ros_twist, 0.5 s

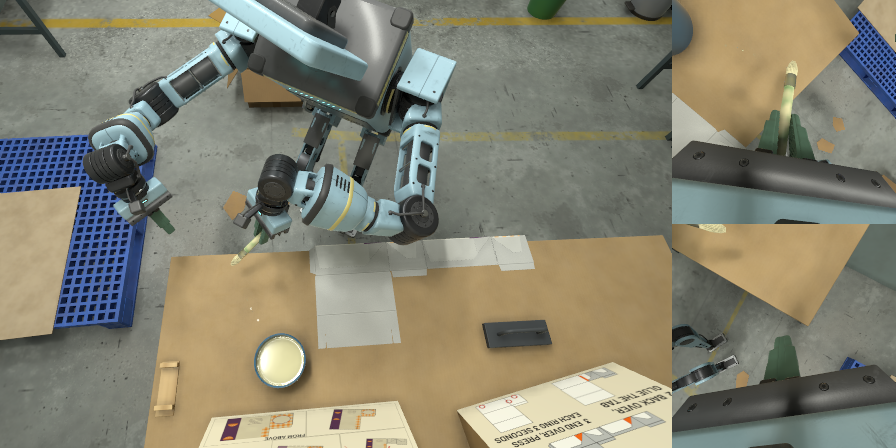R 645 -183 841, 13 41 -90, 95 -30 0, 0. L 568 49 882, 30 -17 -94, -46 -89 1, 14. Base. Camera 811 337 1679, -40 -16 -90, -45 89 4

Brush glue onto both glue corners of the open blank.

right_twist: {linear: {x: 0.000, y: 0.000, z: 0.000}, angular: {x: 0.00, y: 0.00, z: 0.00}}
right_gripper: {position: 0.000}
left_twist: {linear: {x: -0.087, y: -0.072, z: -0.024}, angular: {x: -0.01, y: -0.06, z: -0.58}}
left_gripper: {position: 0.000}
cmd_vel: {linear: {x: 0.000, y: 0.000}, angular: {z: 0.000}}
